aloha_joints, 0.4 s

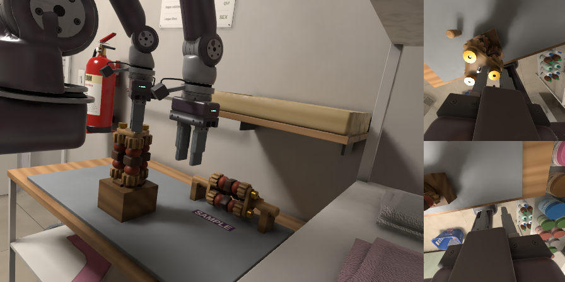R joints 9 5 37 117 1 20 -10, 332 -232 252, 0 0 -100, 0 -100 0, 31. L joints -32 12 37 96 0 35 1, 366 -1 273, 0 0 -100, -52 -85 0, 31. Torso joints 865. Base. Camera -109 -621 405, 78 59 -19, 62 -77 14
[-0.559, 0.215, 0.650, 1.673, -0.005, 0.607, 0.015, 0.33, 0.160, 0.096, 0.653, 2.047, 0.011, 0.341, -0.169, 0.33, 0.865, 0.000, 0.000, 0.000]

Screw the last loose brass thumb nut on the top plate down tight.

[-0.560, 0.218, 0.647, 1.673, -0.004, 0.609, 0.978, 0.33, 0.160, 0.096, 0.653, 2.047, 0.011, 0.341, -0.168, 0.33, 0.865, 0.000, 0.000, 0.000]
